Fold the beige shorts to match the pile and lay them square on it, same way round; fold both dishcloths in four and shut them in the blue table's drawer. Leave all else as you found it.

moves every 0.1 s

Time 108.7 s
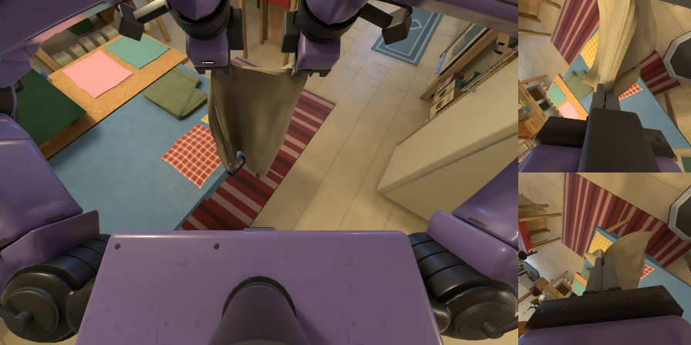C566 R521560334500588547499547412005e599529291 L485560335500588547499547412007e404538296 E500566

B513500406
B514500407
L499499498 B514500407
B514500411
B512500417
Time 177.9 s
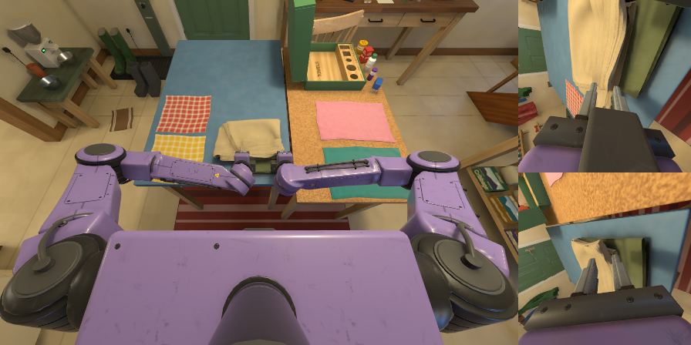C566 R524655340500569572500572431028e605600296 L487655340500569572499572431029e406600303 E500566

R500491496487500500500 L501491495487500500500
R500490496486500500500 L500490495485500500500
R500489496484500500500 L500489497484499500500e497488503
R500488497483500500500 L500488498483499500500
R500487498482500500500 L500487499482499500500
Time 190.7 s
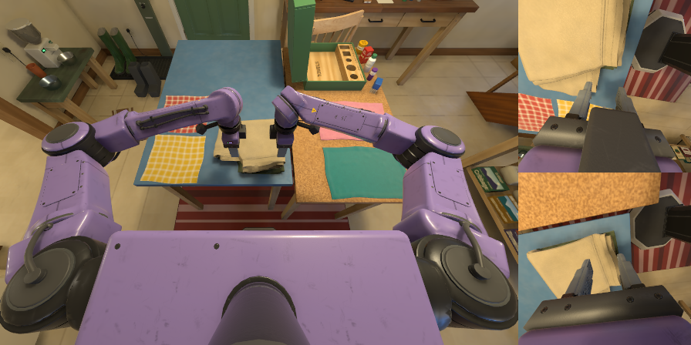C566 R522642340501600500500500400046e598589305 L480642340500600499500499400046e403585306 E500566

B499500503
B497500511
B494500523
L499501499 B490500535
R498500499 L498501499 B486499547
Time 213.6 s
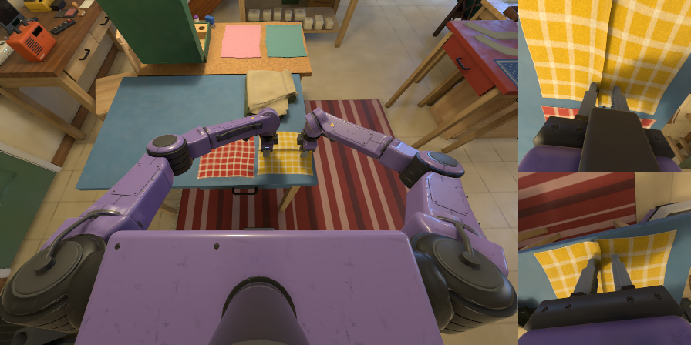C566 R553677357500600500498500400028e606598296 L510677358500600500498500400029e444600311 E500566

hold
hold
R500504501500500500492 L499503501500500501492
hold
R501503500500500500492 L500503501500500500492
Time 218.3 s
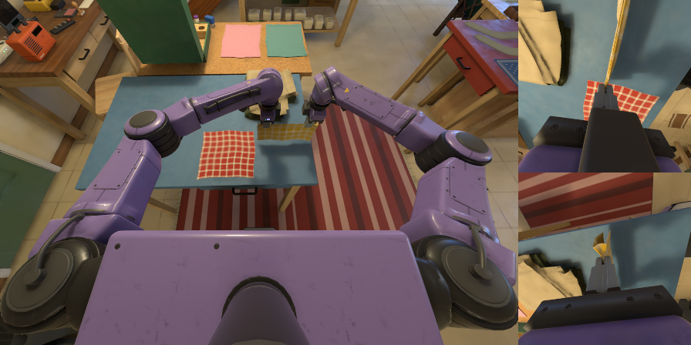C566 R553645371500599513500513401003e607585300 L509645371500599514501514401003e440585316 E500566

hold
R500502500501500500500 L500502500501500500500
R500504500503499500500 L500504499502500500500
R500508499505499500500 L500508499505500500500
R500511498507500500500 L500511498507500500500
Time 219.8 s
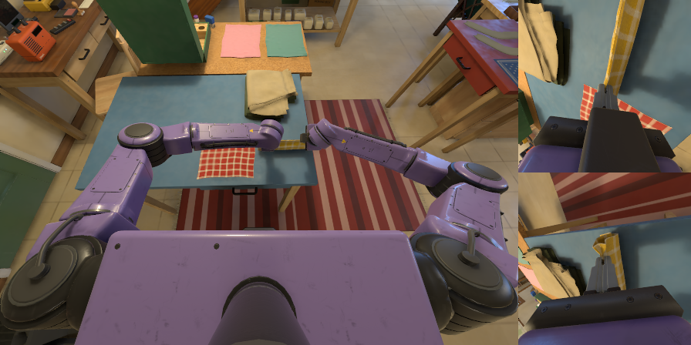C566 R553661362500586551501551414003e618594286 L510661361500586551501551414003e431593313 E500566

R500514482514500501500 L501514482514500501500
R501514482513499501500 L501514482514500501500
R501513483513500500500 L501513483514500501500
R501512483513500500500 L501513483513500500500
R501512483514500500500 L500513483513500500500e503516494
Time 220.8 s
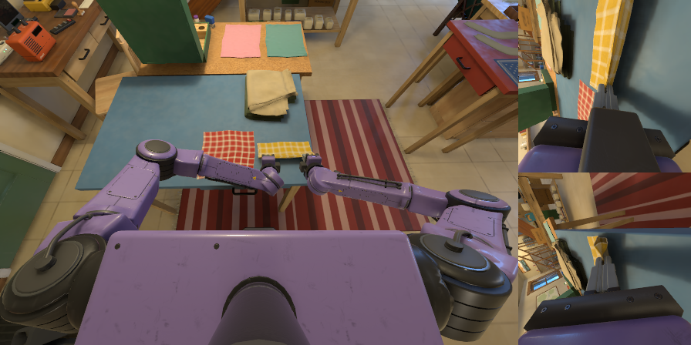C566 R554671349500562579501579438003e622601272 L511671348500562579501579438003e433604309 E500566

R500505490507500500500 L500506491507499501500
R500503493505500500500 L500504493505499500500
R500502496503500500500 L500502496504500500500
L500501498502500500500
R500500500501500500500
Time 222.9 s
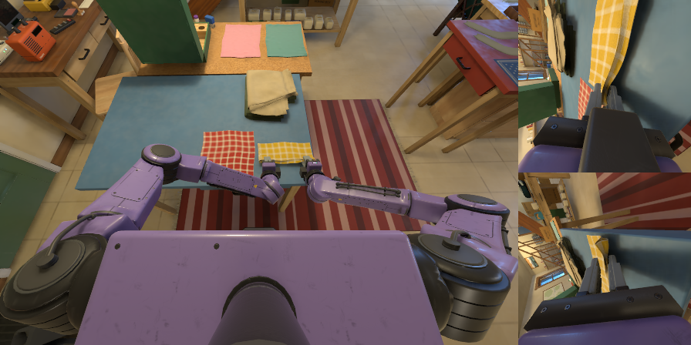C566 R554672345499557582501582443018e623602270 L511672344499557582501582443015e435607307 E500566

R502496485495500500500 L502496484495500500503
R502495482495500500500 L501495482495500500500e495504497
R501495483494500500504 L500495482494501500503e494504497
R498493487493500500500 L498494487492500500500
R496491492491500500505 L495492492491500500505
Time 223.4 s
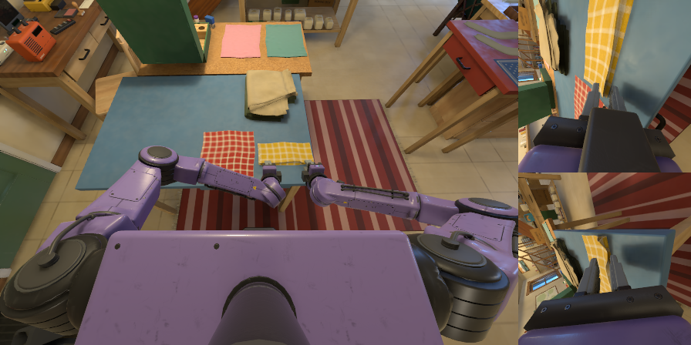C566 R554670338499563577501577437022e625600267 L511670337500564577500577436021e433608307 E500566

R492487497489500500500 L492486497489500500500
R488483499487500500504 L488482499487500500505
R484478500486500500500 L485477501486500500500
R481475501485500500505 L481476501485500500505
R479477501485500500500 L479477502485500500500e473483501
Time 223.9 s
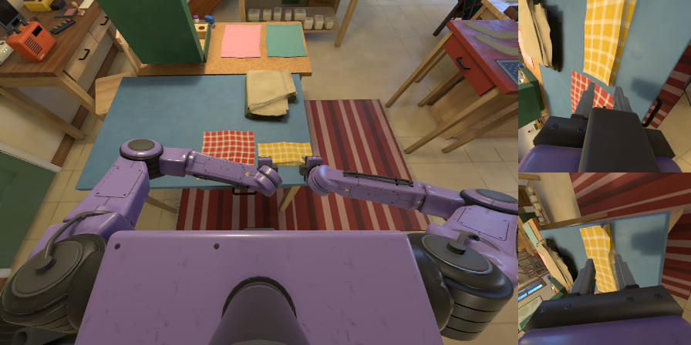C566 R549662337499576564501564424036e625597272 L506662336500577564500564423036e425601309 E500566

R478480502485500499503 L477480502485500500503
R475486503485500499500 L476485503486500500500
R473490504486500500503 L474490504487500500500
R469494506487500500500 L470495507487500500500e471488493
R466496509488500500500 L465497510488499500505e468490489
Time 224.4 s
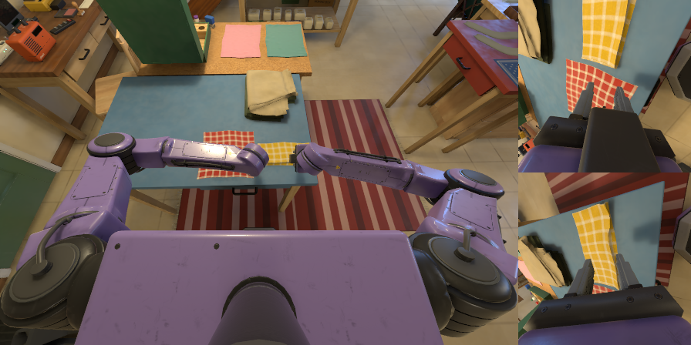C566 R539656338499588547501547412042e617597284 L495656338500588547500547412039e413594308 E500566

R461497512488500500500 L460498513488499500500e466491486
R457498515489500500505 L456498515488500500500e466490484
R454498516489500500500 L453499516488500500500
R453498517489500500500 L452499518489500500505
R454498518489500500500 L453499518489500500500
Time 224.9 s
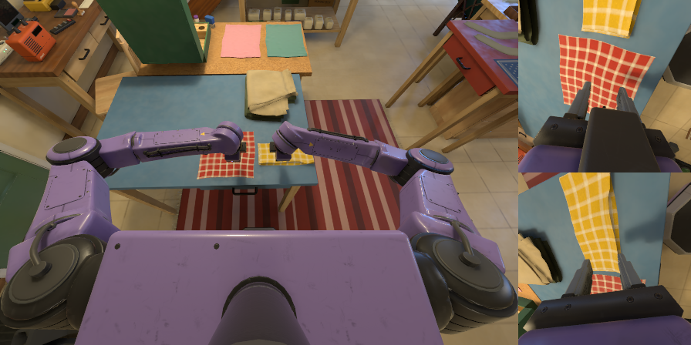C566 R521655345500595531501531405047e600599300 L477655344500595531500531405049e398590301 E500566

R455499517488500500505 L455499518489500500500e478491485
R459499515489500500500 L458499516488500500500e484495488
R462499513489500500500 L461500514488500500500
R467501511491499500500 L466501512490500500500
R470503509492500500500 L470503510492499500503
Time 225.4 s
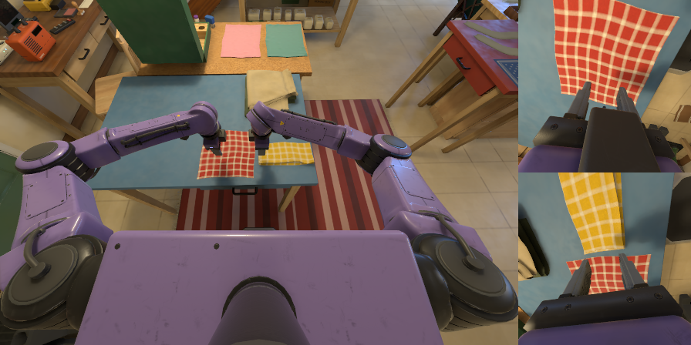C566 R503655351500599514501514401052e580599309 L459655351500599514500514401049e391587296 E500566

R473507508494500501500 L472508508494499500500
R475511507495500501500 L474512507494500500500
R477516507495500501500 L476516507494500500500
R479519506495500500500 L478518507494500500500
R481521505494500500500 L480521506494500500500e501508498
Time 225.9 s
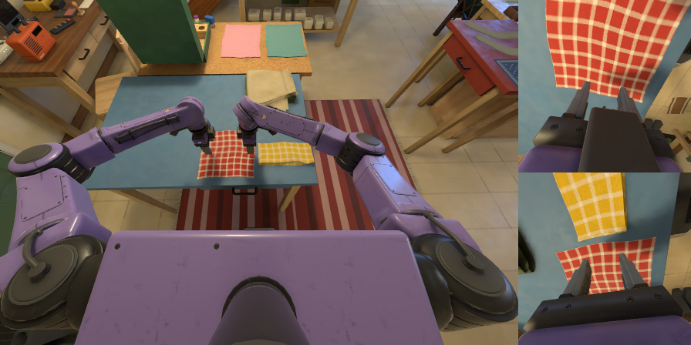C566 R493659354500600506501506400052e565600311 L449659354500600506501506400052e390587295 E500566

R483521504495500500500 L482521505495500500500e503511499
R488516502 L487516503
hold
R498502500500500500500
hold
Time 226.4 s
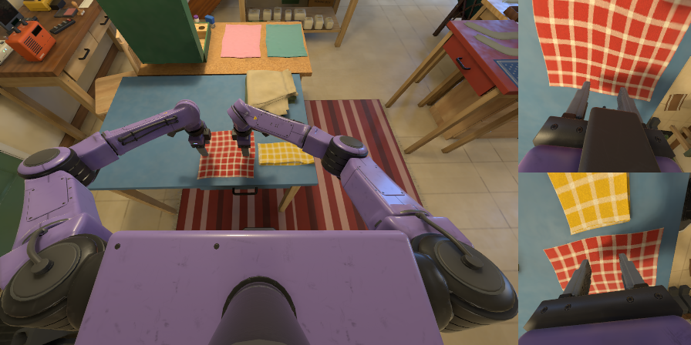C566 R488666356500600500501500400052e557601309 L443666356500600500501500400052e390590294 E500566

hold
R500504502500500500497 L500505500499500500496
R499509503500500500493 L500510500499500500493
R499513503 L500514500
R500514502 L500514500
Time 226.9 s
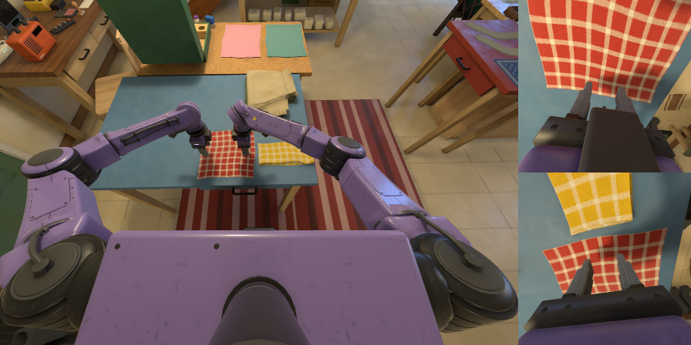C566 R487669356500600500501500400045e556602309 L443669356500600499501499400045e391591295 E500566

R500514501 L500514500
R500514500 L500514500
R500514500 L501514500
R500513500 L500513500
R500509500 L500509499
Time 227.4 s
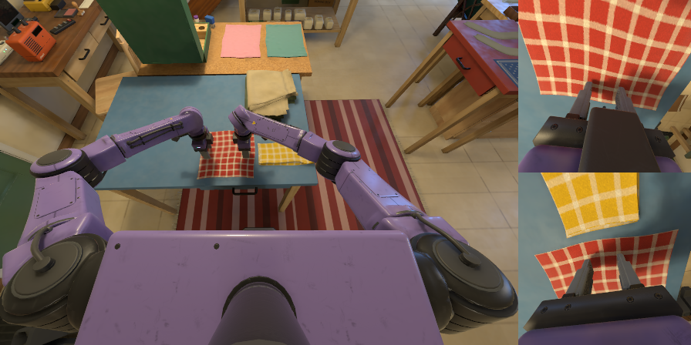C566 R487675357500600500501500400045e554604308 L443675356500600499501499400045e393593295 E500566

R500505500
L500501500
hold
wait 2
R500501500 L500501500
R500502500 L500502500
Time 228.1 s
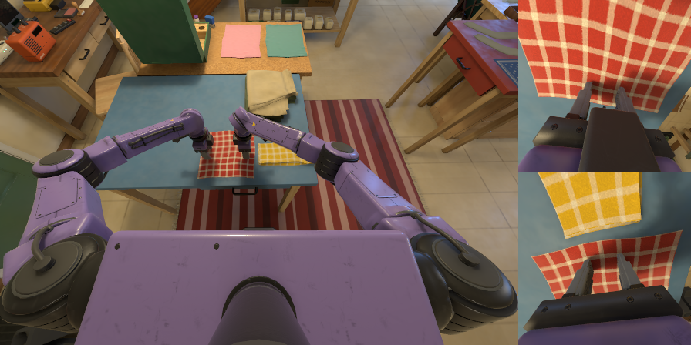C566 R487676357500600500501500400045e553605307 L443676356500600500501500400045e393593295 E500566

R500503500 L500503500
R500503500 L500503500
R501503500 L500503500
R500503500500500500493 L500503499500500500493
hold
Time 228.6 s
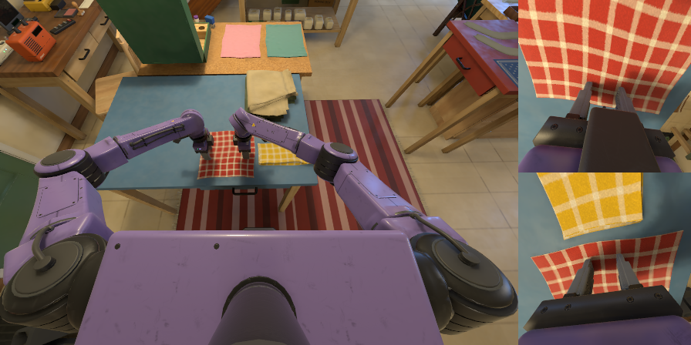C566 R487677357500600500501500400038e553605307 L443677356500600500501500400038e393594295 E500566

R500503500
L500502500500500500500
L500503500
hold
hold
hold
hold
hold
hold
hold
hold
hold
hold
hold
hold
hold
L500504500
hold
L500503500
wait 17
R500504500
hold
R500503500
L500504500
hold
L500503500
hold
hold
hold
hold
hold
hold
R500503500500500500492 L500503500500500500490
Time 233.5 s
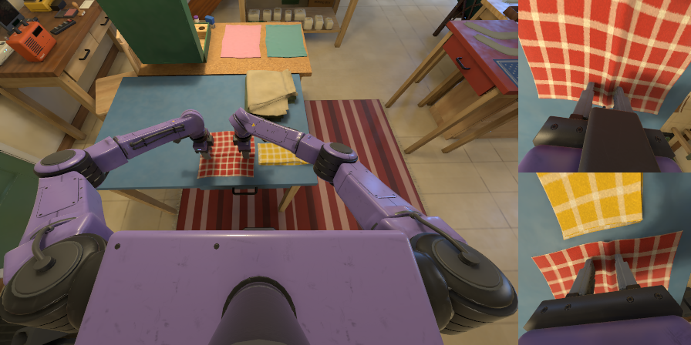C566 R487677357500600500501500400038e552605307 L443677356500600500501500400038e393594296 E500566

L500503500500500500490
hold
L500503500500500500503
R500504500
hold
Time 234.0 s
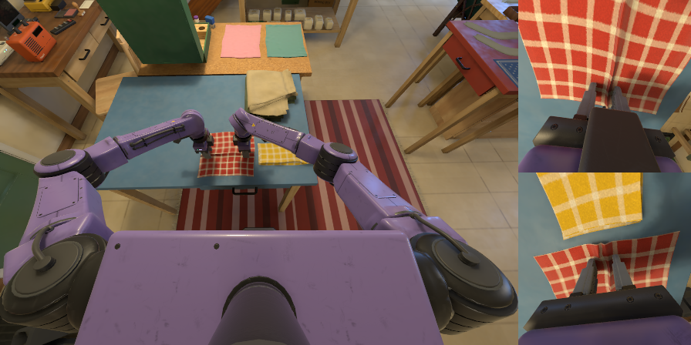C566 R487677357500600500501500400030e552605307 L443677356500600500500500400031e393594296 E500566

R501503500500500500494 L500504500499500500492
hold
hold
L500503500500500500500
R500504501500500500493 L500503500500500500494
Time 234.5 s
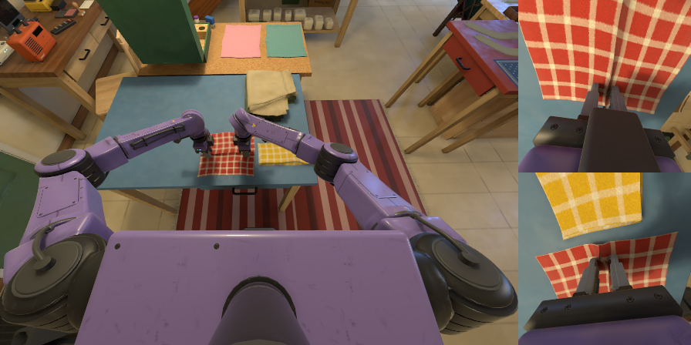C566 R487677357500600500501500400017e553605307 L443677356500600500500500400018e393594296 E500566

hold
R500503501500500500494 L499503500500500500493
hold
R501503501500500500496 L499503501500500500496
hold
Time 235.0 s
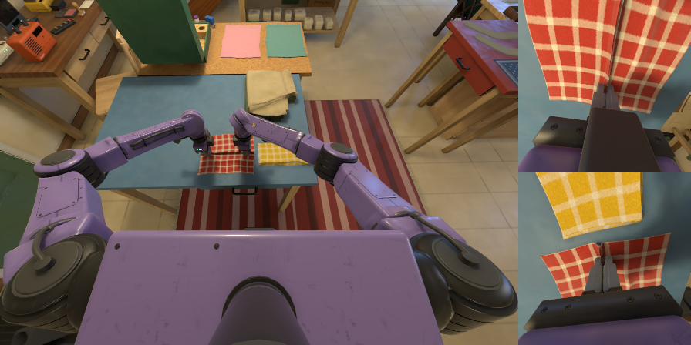C566 R487677357500600500501500400006e552605307 L443677356500600500500500400006e393593296 E500566

R501504500500500500495 L500504501500500500495
hold
L500503500
R501503501
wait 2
R501501501 L499500500499499500500
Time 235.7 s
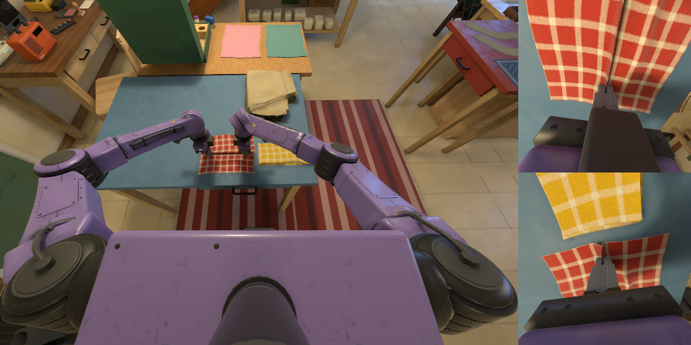C566 R487677357499600500501500400003e553605307 L443677356500600500500500400002e393593296 E500566

R501497501499499499500 L499497500499498500500
R501492501 L499491501
R501486500 L499485501
R501480500 L499480501
R501476500 L500477500
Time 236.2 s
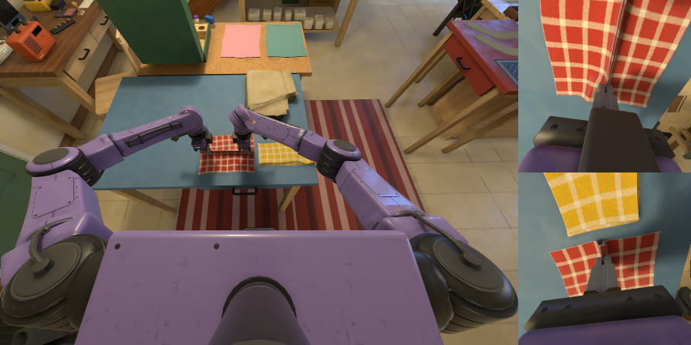C566 R487672357500600500502500400003e554603308 L443672356500600500502500400002e392591295 E500566

R501474502 L500474501
R500473502 L500473502e496492499
R500473502 L499472503
R500473502 L499473503
R500474504 L499474504
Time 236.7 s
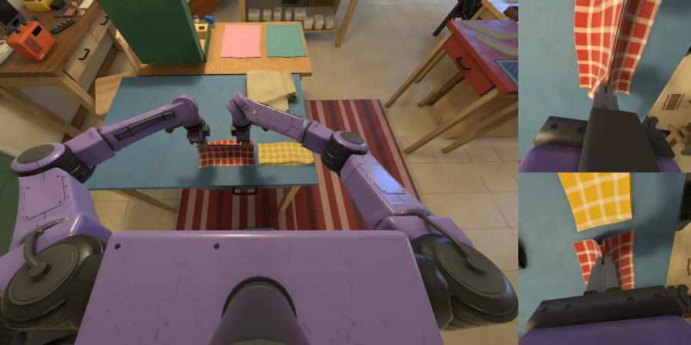C566 R487662358500600500502500400003e556598311 L443662357500600500502500400002e390587295 E500566

R500475506501500500500 L499475506501500500500
R500476510503500500500 L499476509502500500500
R500477513504501500500 L499477513504500500500
R500479516506501500500 L499479516506500500500
R500481518507501500500 L499481518507500500500
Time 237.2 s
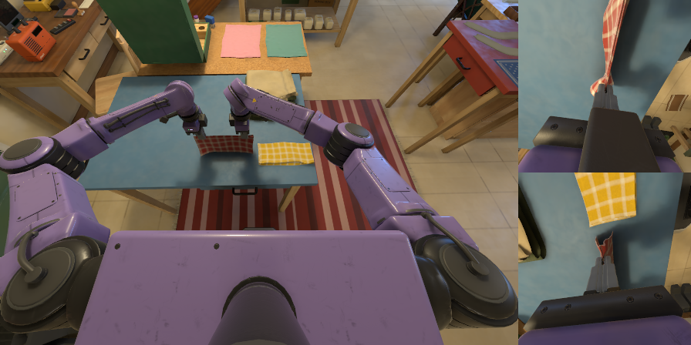C566 R487651363500600505501505400003e557593313 L443651362501600505502505400002e390583296 E500566

R499484517507500500500 L499484518507500501500e501499501
R499486516506500499500 L499486517506500501500
R499490512505500499500 L499490513505500501500
R500493509504500500500 L499492510504500500500
R500496505 L499496506
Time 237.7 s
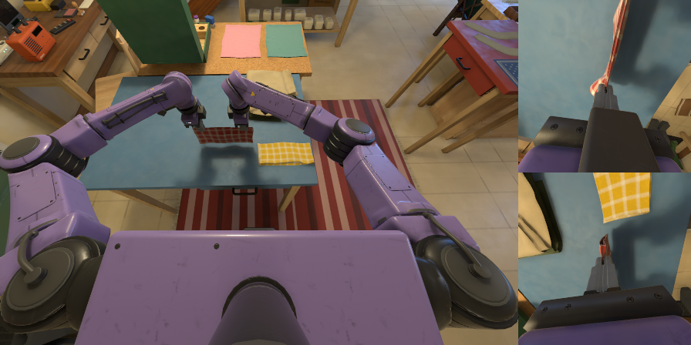C566 R487646368500599512501512401003e555590314 L443646368500599512502512401002e390582296 E500566

hold
hold
hold
hold
hold
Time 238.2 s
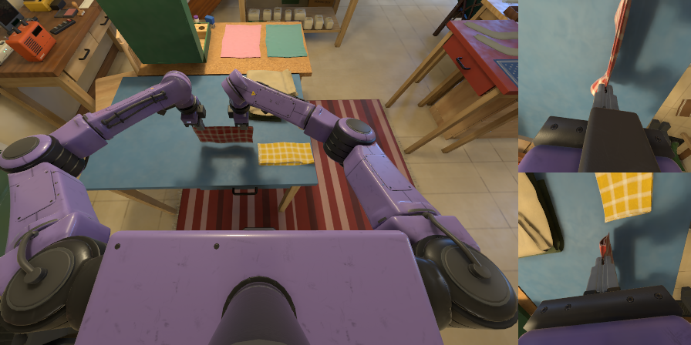C566 R487646369500599513501513401003e556590314 L443646369500599513502513401002e390582296 E500566

hold
hold
hold
hold
hold
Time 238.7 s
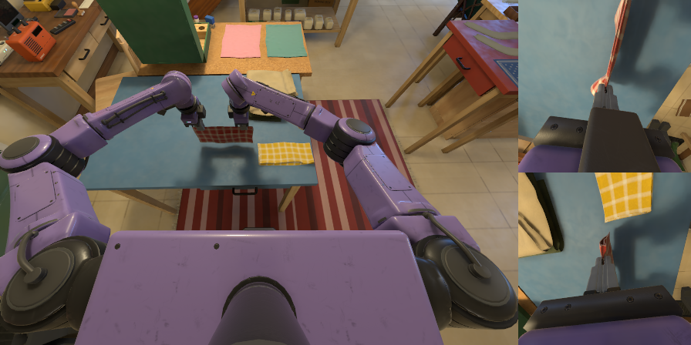C566 R487646369500599513501513401003e556590314 L443646368500599513502513401002e390582296 E500566

hold
hold
hold
hold
hold
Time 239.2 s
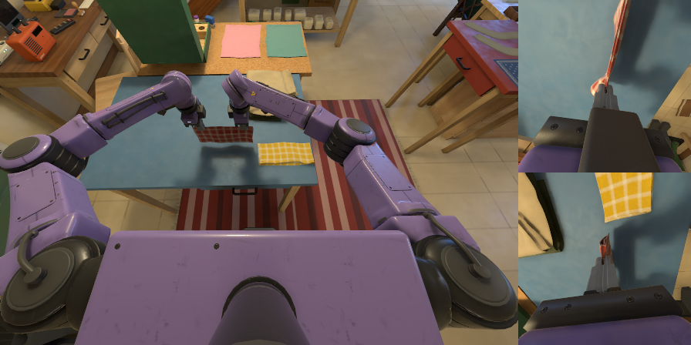C566 R487646369500599513501513401003e556590314 L443646368500599513502513401002e390582296 E500566

hold
hold
hold
Le499490501
Le501477505
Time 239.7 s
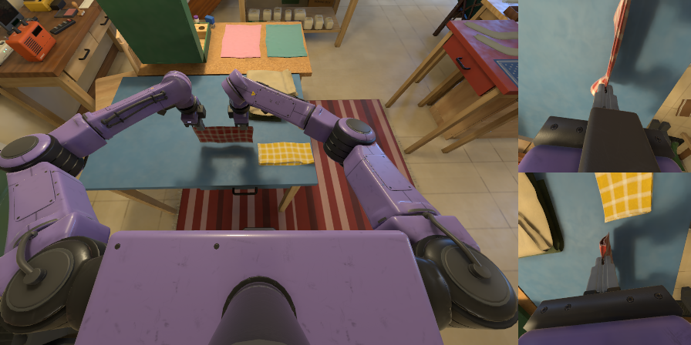C566 R487646369500599513501513401003e556590314 L443646368500599513502513401002e390581297 E500566

L500499500e501468505
Re500500500 Le504463506
Le506461505
Le509461506
Le512461506
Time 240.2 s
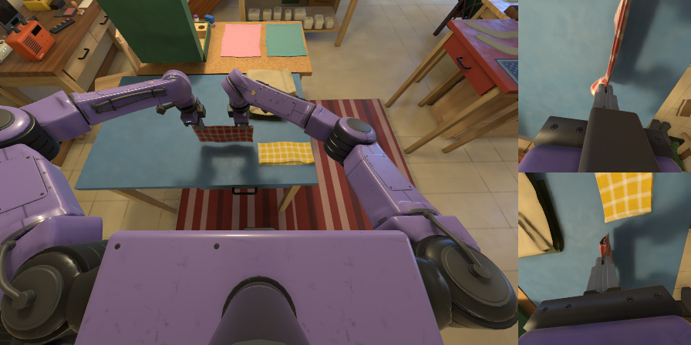C566 R487645369500599513501513401003e556589314 L443645368500599513502513401002e392566299 E500566

L500499500e515461506
Le518462506
L500500499e521463506
Le525463506
Le528463505
